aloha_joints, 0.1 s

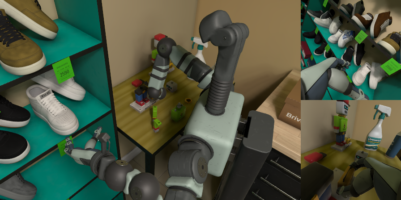R joints 116 14 16 121 70 22 129, 443 -381 53, 59 -19 -78, -31 -95 -1, 53, tips 13 5 105, 20 71 105, 5 71 105, -9 37 46. L joints 147 104 100 139 72 -13 41, 375 305 436, 55 -82 -12, -77 -56 30, 81, tips 13 10 103, 18 -89 104, 3 -89 105, -11 -90 102. Torso joints 818. Base. Camera 8 647 986, 31 -68 -66, -91 -42 1
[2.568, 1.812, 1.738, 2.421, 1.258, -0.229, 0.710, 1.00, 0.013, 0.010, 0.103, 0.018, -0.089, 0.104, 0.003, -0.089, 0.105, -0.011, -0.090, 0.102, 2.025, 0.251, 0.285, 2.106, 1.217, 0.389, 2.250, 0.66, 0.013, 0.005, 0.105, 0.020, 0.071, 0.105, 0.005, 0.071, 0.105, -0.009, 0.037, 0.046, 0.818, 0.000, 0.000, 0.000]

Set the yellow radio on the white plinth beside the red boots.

[2.568, 1.813, 1.738, 2.421, 1.258, -0.229, 0.709, 1.00, 0.013, 0.010, 0.103, 0.018, -0.089, 0.104, 0.003, -0.089, 0.105, -0.011, -0.090, 0.102, 2.004, 0.246, 0.284, 2.095, 1.214, 0.395, 2.259, 0.48, 0.014, 0.023, 0.104, 0.019, 0.062, 0.105, 0.005, 0.062, 0.104, -0.009, 0.037, 0.046, 0.818, 0.000, 0.000, 0.000]
